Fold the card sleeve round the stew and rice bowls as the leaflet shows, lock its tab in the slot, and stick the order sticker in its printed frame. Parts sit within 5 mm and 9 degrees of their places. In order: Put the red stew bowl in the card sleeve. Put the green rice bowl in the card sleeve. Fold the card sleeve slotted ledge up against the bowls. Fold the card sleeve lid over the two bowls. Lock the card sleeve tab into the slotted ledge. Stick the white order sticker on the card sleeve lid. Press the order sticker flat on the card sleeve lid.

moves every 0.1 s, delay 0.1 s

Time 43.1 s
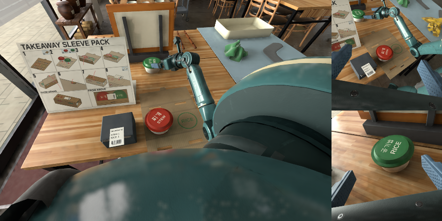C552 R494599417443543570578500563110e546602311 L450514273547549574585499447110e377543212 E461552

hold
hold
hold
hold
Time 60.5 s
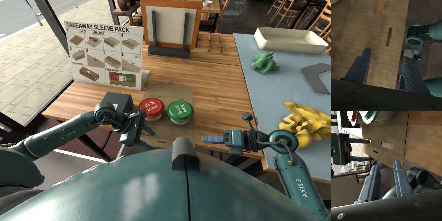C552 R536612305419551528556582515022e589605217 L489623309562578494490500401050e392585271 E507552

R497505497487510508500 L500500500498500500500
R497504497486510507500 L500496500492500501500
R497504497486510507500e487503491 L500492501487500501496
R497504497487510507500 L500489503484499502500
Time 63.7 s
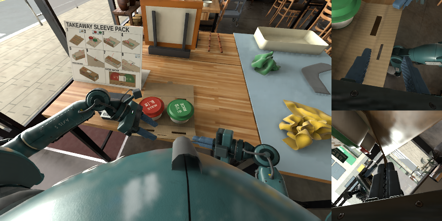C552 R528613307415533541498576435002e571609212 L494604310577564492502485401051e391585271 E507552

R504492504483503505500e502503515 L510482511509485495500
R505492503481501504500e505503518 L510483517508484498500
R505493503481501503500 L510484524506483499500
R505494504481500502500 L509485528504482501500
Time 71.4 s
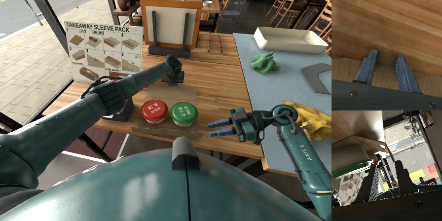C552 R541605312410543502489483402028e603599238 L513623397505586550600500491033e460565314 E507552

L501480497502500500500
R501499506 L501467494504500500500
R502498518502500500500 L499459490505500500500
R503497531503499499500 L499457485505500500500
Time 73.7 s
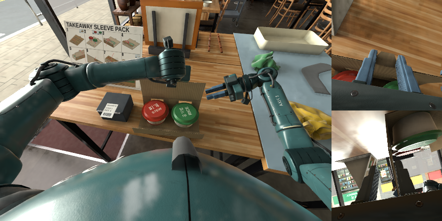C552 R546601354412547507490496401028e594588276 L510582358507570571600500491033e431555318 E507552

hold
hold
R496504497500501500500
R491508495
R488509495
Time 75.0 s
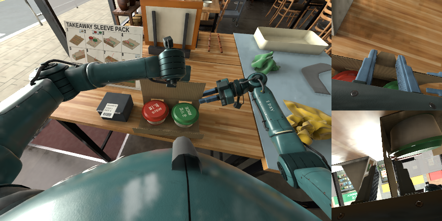C552 R539606352412547507490496401026e591591274 L510582358507570571600500491033e431555318 E507552

R500500500500500500500
hold
hold
hold
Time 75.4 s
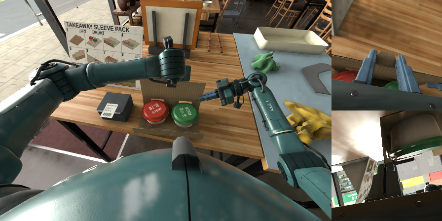C552 R539606352412547507490496401001e591591274 L510582358507570571600500491033e431555318 E507552

hold
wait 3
L500500500500500500513
hold
hold
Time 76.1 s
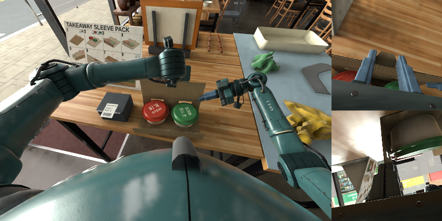C552 R539606352412547508489496401001e591591274 L510582358507570571600500491043e431555318 E507552

hold
L500495503
L501484507500501500500
L501481510501506499460
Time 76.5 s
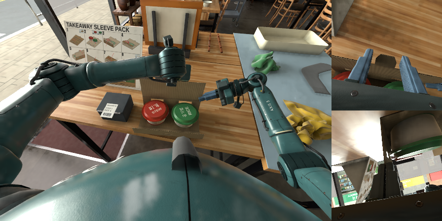C552 R539606352412547508489496401001e591591274 L510579360507570571600500490046e431554318 E507552

L501486509504512499460
L501495507505516498460
L502499505506518498463
L502501504506518498500
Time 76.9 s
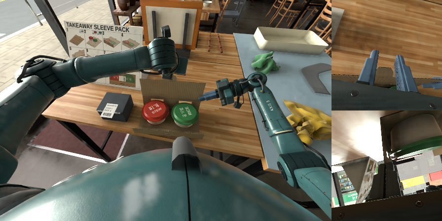C552 R539606352412547508489496401001e591591274 L511576363523566572595499470019e423553317 E507552

L502501504506518498500
L502501503505518498500
L502502502504518498500
L501503501503519498500e479496491
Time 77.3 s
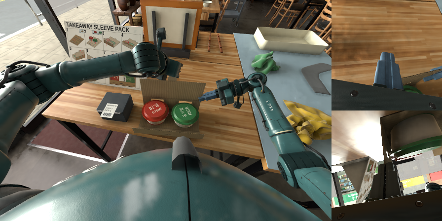C552 R539606352412547508489496401001e591591274 L512576364543559568584500446000e414554313 E507552

L500504500502519498500
L500504498501519499500
L500505495500518499500
L499504489500515499500
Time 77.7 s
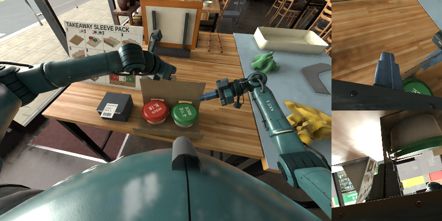C552 R539606352412547507489496401001e591591274 L512578363560558555567500426000e406551309 E507552

L498503482500511500500
L498503478500507500500
L497508477499505501500
L497514480498503501500
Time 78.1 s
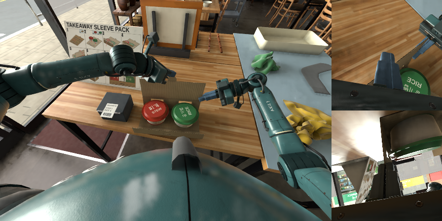C552 R539606352412547508489496401001e591591274 L511579355567557548558500418000e401551306 E507552

L499513486e496503496
L500515491
L500518495
L500518500
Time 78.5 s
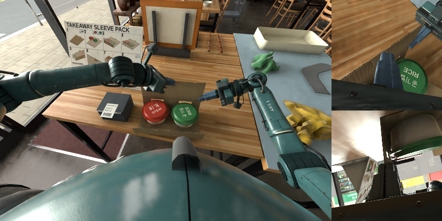C552 R539606352412547508489496401001e591591274 L510585351568557546557500418000e400554305 E507552

L500514504
L500508504
L500504502
L499503495500502501500
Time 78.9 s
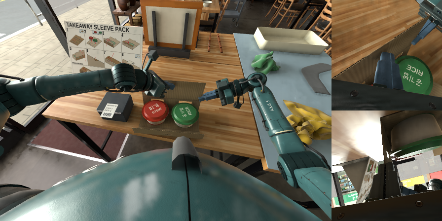C552 R539606352412547508489496401001e591591274 L510588352568557546556500417000e400556304 E507552

L497503482500505501500
L491503470500508501500
L481506462499510501500e475491481
L473509459499510502500e469487475
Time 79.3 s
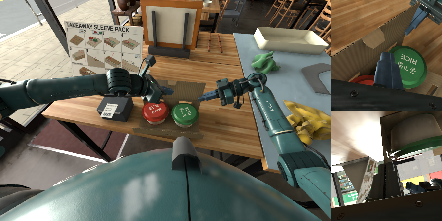C552 R539606352412547508489496401001e591591274 L506590342571558539548500412000e394554300 E507552

L470511458499510502500e468485471
L470511457499510502500
L469511458499510502500
L469511458499510502500
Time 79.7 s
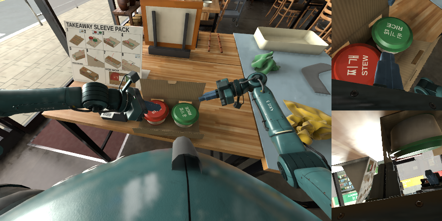C552 R539606352412547508489496401001e591591274 L493595324574561528535501406000e381548286 E507552

L469511458499510503500
L472513461499510503500
L476516468499508502500
L483521480499506501500
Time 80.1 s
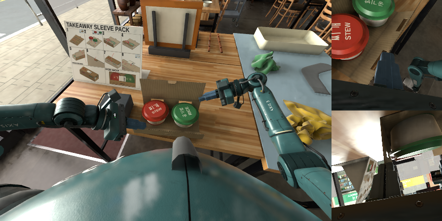C552 R539606352412547508489496401001e591591274 L481601309575564518523501403000e373544272 E507552

L492527493
L498530503
L500530505
L500522504
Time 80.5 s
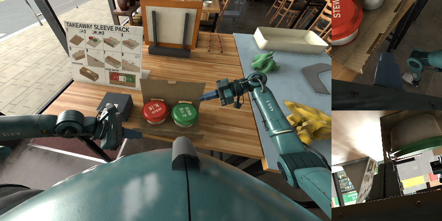C552 R539606352412547507489496401001e591591274 L479612308575564516520500402000e373547273 E507552

hold
hold
hold
L500500500
R500500500501500500500 L500499501
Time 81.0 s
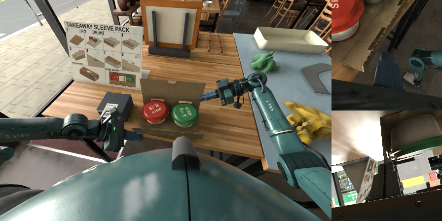C552 R539606352412547507489496401001e591591274 L479615309575564516520500402000e374548274 E507552

R500500499508500499500 L501494504
R500501498515500498500 L502488508
R500501496519500498500 L502485510
R500502496520500498500 L502485512e502493506
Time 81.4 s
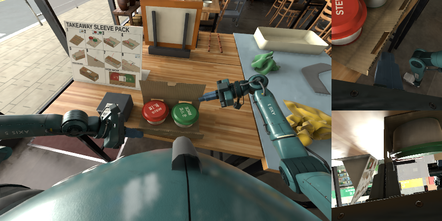C552 R539606351413547516489513401001e593594269 L480611311575564516520500402000e374547274 E507552

R500502497520500498500 L502487514499500500500
R500503498520500498500e498512482 L502489516
R500503497520499498500 L502492517
R500503497520499498500 L502494518
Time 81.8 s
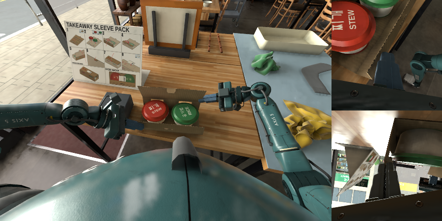C552 R539606350414543528490540409001e593598261 L481606317575565515520499402000e375545278 E507552

R500503497520500498500 L502496519
R500503497519500499500 L501499518
R500504498520500498500 L501500515
R500504498520499498500 L501502512
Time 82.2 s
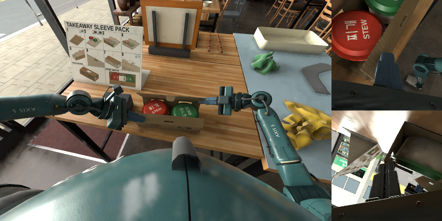C552 R538606349416536540492564424001e592602254 L482605324575564515520499402000e377545281 E507552

R500504498520499498500 L500504509
R500504497519500498500 L500505506
R500504497519500498500e488509484
R500504498519499498500 L499503501
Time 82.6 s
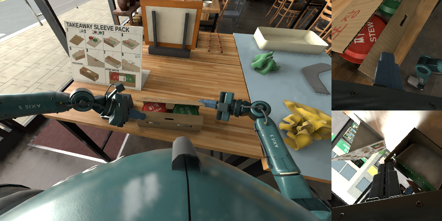C552 R538607348417526549494583444001e589605247 L482606327575564515520499402000e378546282 E507552

R500505498519499498500
R500504497518500498500
R500504498512500499500
hold
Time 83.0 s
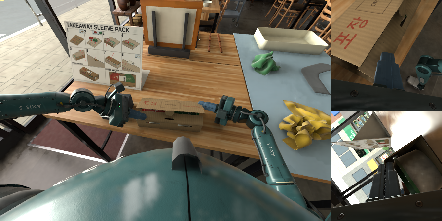C552 R538608347417516554496594466001e584607243 L482606327575564515520500402000e378546282 E507552

hold
hold
R501502501493499500500
R501501502486499501500
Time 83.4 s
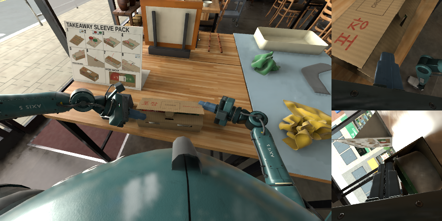C552 R538608347417517553496593464001e585607243 L482606327575564515520500402000e378546282 E507552

R501501502483500502500
R501501502483500502500 L499502499
R501501502483499501500 L499501492
R501501502483499501500 L498500484
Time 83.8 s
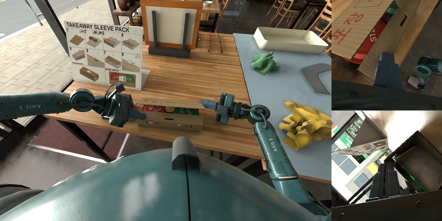C552 R538607348417527548494582443001e589605248 L482606325575564515520500402000e378546282 E507552

R501501501483500502500e504495512 L498501478
R501500500484500502500 L498504477
R501501500489500501500 L499508479
L499511481
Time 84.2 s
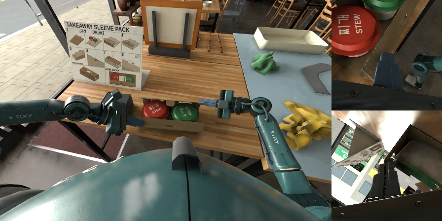C552 R539607348416534542492569428001e591603252 L481607317575564515520500402000e375545277 E507552

L499513482
L499513486
L500505497
L501494508
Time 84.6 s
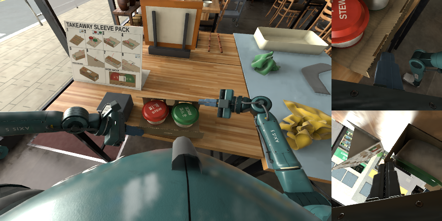C552 R539607348416534542492569428001e591602252 L480611311575564515520499402000e375547275 E507552

L502489515
L502490516
L502492517
L502494518e504496510
